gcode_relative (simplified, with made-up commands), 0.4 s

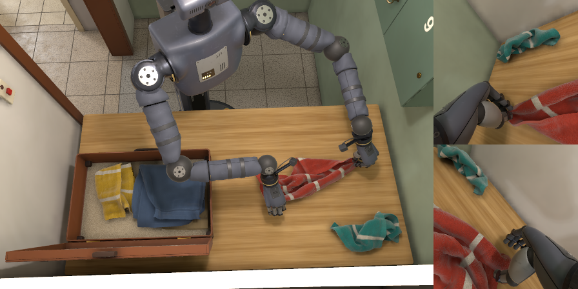R 602 -15 53, 0 0 -100, 98 -18 0, 60, tips 15 10 124, 21 84 126, 4 84 126, -13 85 122, -28 86 109. L 652 358 63, -8 -1 -100, -99 -12 8, 0, tips 14 -37 125, 22 -51 126, 4 -51 126, -13 -47 122, -28 -49 109. Base. Camera 715 -332 1402, -31 17 -94, 53 85 -2

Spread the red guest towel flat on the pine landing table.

T1 G91 G1 X3.5 Y2.1 Z-18.6 A0.4 B1.5 C-0.5 S59.9
